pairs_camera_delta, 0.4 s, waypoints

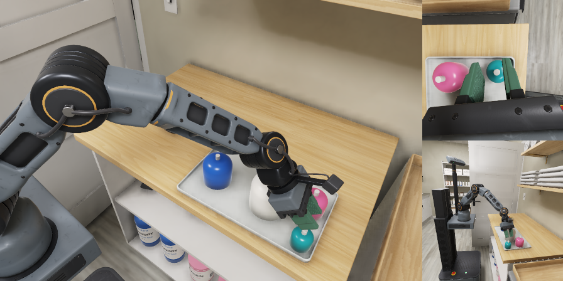R 208 162 623, 58 76 31, -43 60 -67, 30. Camera 648, 0 -74 -67

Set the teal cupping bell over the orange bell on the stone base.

position x=+7 y=+30 z=+20
